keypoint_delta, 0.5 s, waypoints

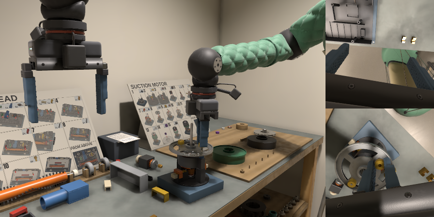R 110 230 742, 0 100 0, 15 0 -99, 17. L -164 98 489, 0 100 0, 79 0 62, 110. Base. Camera 1204, 0 18 98, 100 -1 0

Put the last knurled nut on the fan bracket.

R500512500502499484497500517 L500500500500501500500500500 B500500500
